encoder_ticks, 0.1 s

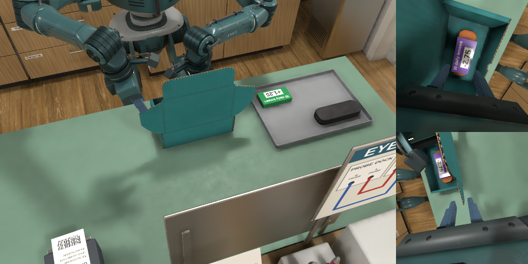R joints 111 28 -100 61 -60 91 -55, 574 -157 223, 0 27 -96, 100 -3 -1, 27. L joints 87 12 -76 76 85 -101 -28, 509 15 116, 1 -3 -100, -100 1 -1, 56. Torso joints 347. Base. Camera 1222 -232 926, -58 20 -79, 33 94 0
3313,2364,908,2738,1361,3079,1425,27,3042,2183,1180,2910,3012,904,1733,56,347,0,0,2048

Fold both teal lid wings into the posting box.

3313,2364,908,2739,1360,3078,1425,27,3058,2256,1224,2951,3048,885,1708,27,347,0,0,2048
